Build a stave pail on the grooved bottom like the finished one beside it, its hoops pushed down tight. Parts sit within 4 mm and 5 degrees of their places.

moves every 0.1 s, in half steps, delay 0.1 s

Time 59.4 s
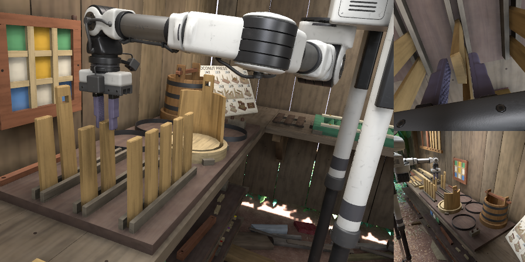C516 R446557429505600499593495464013e520501383

hold
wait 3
R500476500
R500450502500498500500
R503424510500492500500
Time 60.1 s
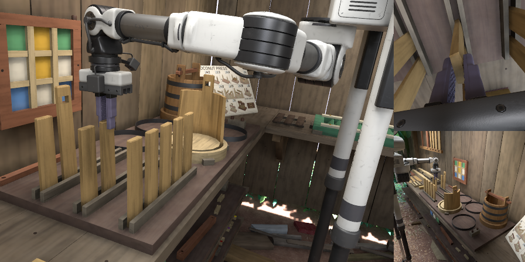C516 R446554429505600499593495464012e520498384

R508416523500482500500
R512428543500466500500
R518454562500450500500
R522478577498438500500
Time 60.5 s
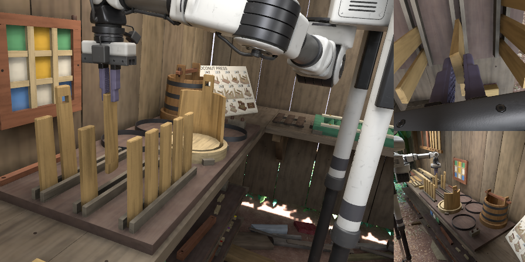C516 R448539435505600500598495481012e519490387

R526492583498432500500
R527498587500430500500
R528500585502430500500
R528500585502430500500
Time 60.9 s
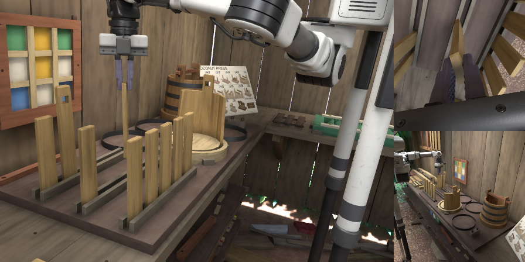C516 R453537451505600501597495524012e516486390

R530500585500430500500
R530500585500430500500
R530500585500430502500e473490531
R530500585500430502500e467504533
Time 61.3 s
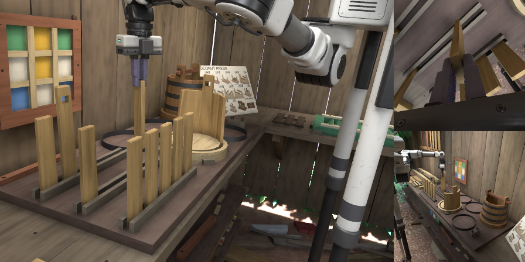C516 R459537469504600503574495568012e512480396

R529500587502430500500e468494541
R529500587502428500500e468494543
R531498588500428500500e465498549
R531498590500430500500e461506552
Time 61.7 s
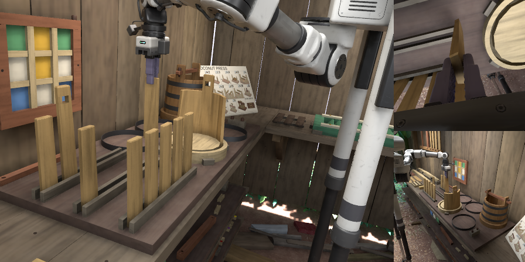C516 R466537489501600505525495597012e503479407

R529500589500430500500e460508558
R529500589502430502500e464498563
R531498590502430502500e463504569
R531498592500430500500e466498575
